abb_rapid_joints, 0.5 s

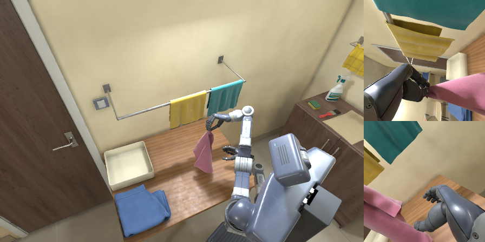R joints 79 -49 -29 121 66 -52 -16, 429 -194 955, 78 58 -21, 60 -80 -1, 67, tips 15 5 125, 21 88 125, 4 88 125, -13 89 122, -28 90 109. L joints -60 87 9 25 -88 -110 29, 515 -104 1206, 9 75 -66, -90 -21 -37, 1, tips 16 -37 125, 22 -52 126, 4 -53 126, -12 -47 122, -28 -49 109. Torso joints 598. Base. Camera 9 609 2159, 50 -48 -72, -69 -72 0
T_ROB_R: MoveAbsJ [79.4,-48.5,-29.0,121.1,65.6,-52.2,-15.7], vmax, fine, tool0;
T_ROB_R: g_MoveTo 67.5;
T_ROB_R: Set_thumb [14.8,5.4,124.6];
T_ROB_R: Set_index [20.8,87.7,125.2];
T_ROB_R: Set_middle [3.7,88.1,125.2];
T_ROB_R: Set_ring [-12.6,88.8,121.9];
T_ROB_R: Set_little [-27.7,90.4,108.8];
T_ROB_L: MoveAbsJ [-59.6,86.9,8.5,24.9,-87.7,-110.1,29.5], vmax, fine, tool0;
T_ROB_L: g_MoveTo 0.8;
T_ROB_L: Set_thumb [15.5,-37.1,124.7];
T_ROB_L: Set_index [21.6,-52.3,126.3];
T_ROB_L: Set_middle [4.4,-53.4,125.7];
T_ROB_L: Set_ring [-12.3,-47.0,121.5];
T_ROB_L: Set_little [-27.9,-48.8,109.5];
Set_torso [597.9];
Set_base [0.0,0.0,0.0];

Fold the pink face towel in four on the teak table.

T_ROB_R: MoveAbsJ [79.3,-48.7,-29.1,121.0,65.7,-52.0,-16.0], vmax, fine, tool0;
T_ROB_R: g_MoveTo 67.1;
T_ROB_R: Set_thumb [14.9,5.9,124.5];
T_ROB_R: Set_index [20.7,87.9,125.2];
T_ROB_R: Set_ring [-12.6,89.0,121.9];
T_ROB_R: Set_little [-27.2,90.2,108.6];
T_ROB_L: MoveAbsJ [-59.6,86.6,8.4,25.7,-87.7,-110.1,28.9], vmax, fine, tool0;
T_ROB_L: g_MoveTo 0.0;
T_ROB_L: Set_thumb [20.2,-76.3,103.5];
T_ROB_L: Set_index [18.4,-27.9,114.1];
T_ROB_L: Set_middle [4.3,-42.8,120.2];
T_ROB_L: Set_ring [-12.3,-46.9,121.5];
T_ROB_L: Set_little [-27.8,-48.7,109.5];
Set_base [0.1,0.0,0.0];
